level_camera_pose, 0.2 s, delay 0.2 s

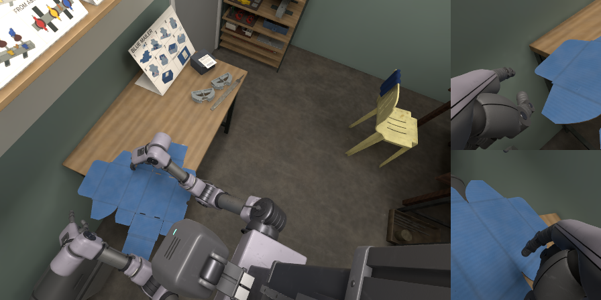R -283 1045 383, -2 100 -1, -99 -2 -14, 54, tips 15 0 125, 25 93 126, 5 44 74, -11 40 66, -27 38 60. L -463 1037 93, 14 98 17, 79 0 -61, 0, tips 33 -78 96, 30 -143 97, 5 -40 64, -11 -38 58, -27 -36 55. Base. Camera 1940, 9 90 42, 99 -10 0
R429761346498600499401498486054t500500500i500500500m500500500r500500500l500500500 L384759273514598517579500439000t500500500i500500500m500500500r500500500l500500500 B500500500

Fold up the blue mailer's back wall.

Rt500501500l500500499 L385759274514597517579500439000 B500535477
